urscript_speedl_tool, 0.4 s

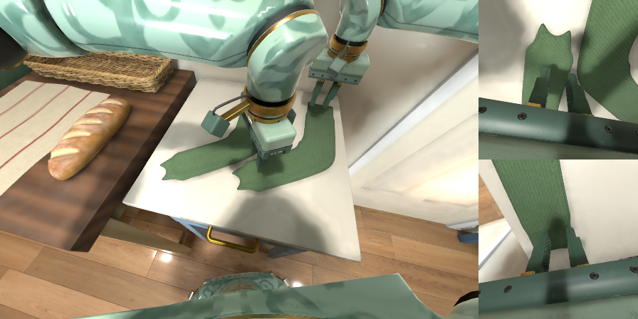R 223 298 385, 0 100 0, -96 0 29, 24. L 40 286 195, 0 100 0, -30 0 95, 24. Base. Head -6 57. Camera 1164, 0 84 54, 100 0 0

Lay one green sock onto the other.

speedl(in_tool([-0.001, 0.000, 0.064, 0.00, 0.00, 0.00]), a=5) # right
rq_move(199) # right
speedl(in_tool([-0.009, -0.001, 0.082, 0.00, 0.00, 0.02]), a=5) # left
rq_move(199) # left
set_base([0.000, 0.000, 0.000])
set_head([0.00, 0.00])
